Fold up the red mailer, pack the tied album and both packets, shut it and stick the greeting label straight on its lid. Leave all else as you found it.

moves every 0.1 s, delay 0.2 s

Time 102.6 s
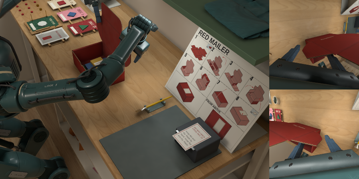C543 R492701516476588541574543449063e469665428 L461700573522588458512455412085e376666589

R500500495 L496500503
R501499494500500500488 L496500506500500500482
R502499495 L496500506
R502500495500500500487 L496500506500500500482
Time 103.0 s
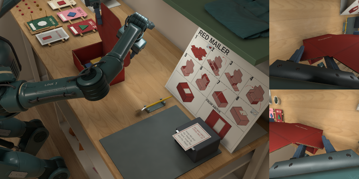C543 R491700516477589541575543449044e469665427 L460700572522588459513456411059e375665589

R503500495 L496500507
R502500494500501500487 L496500507500500499482
R500500492501502497500 L494500507501499498500
R497500490502503493490 L491500506504498496482
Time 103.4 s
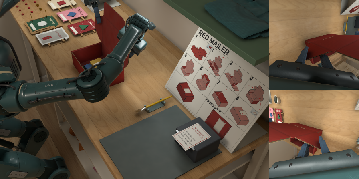C543 R492700514477588541575543449026e469665426 L459700575522588459512455411033e373666591

R494500487498504488490 L486499505509496494500
R491500486492504484490 L483499504514495494490
R485500490484505483491 L480500496522495500490
R482500494479505484492e493470518 L481500489527494507490
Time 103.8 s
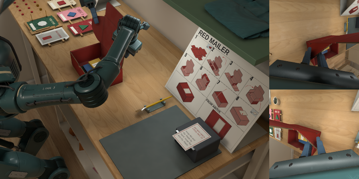C543 R487700512492591540580530448015e468663419 L455700573531590469509465407020e365664595

R488500497483504489494 L486500490522495509492
R495500498491503495495 L493500494513497508494
R500501498 L498500499506498505495
R502501497497502499500 L498500501
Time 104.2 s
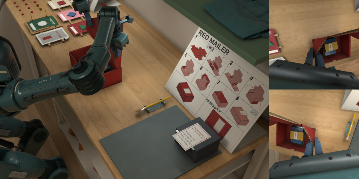C543 R481700511507597522581507442005e466655425 L450699568524597495515492401007e366655591

L498501504
L498501504
hold
hold
